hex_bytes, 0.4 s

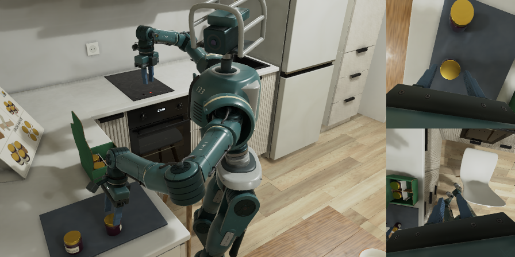R -204 536 1398, -1 100 0, 56 0 83, 30. L -263 760 787, -19 97 -13, -56 0 83, 64. Base. Camera 839, 0 49 87, 100 0 0

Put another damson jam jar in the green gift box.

800800800800800800B947EA7FA8638008008006BD800800800
